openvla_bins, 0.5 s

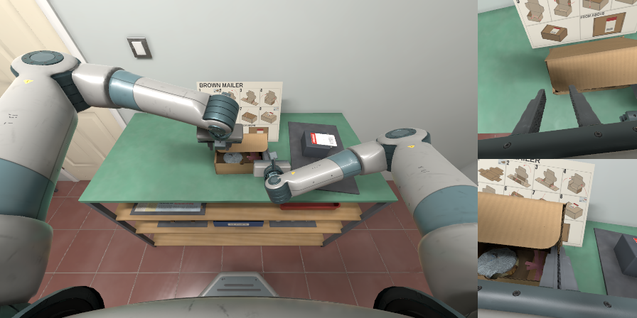R 117 -34 751, -1 -49 87, 100 0 2, 2. L -72 -46 636, -12 21 97, 99 1 12, 47. Base. Head 0 50. Camera 665, 0 -64 -77

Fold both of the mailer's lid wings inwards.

128 128 128 128 128 128 0 156 78 149 61 141 121 150 128 128 128 128 128
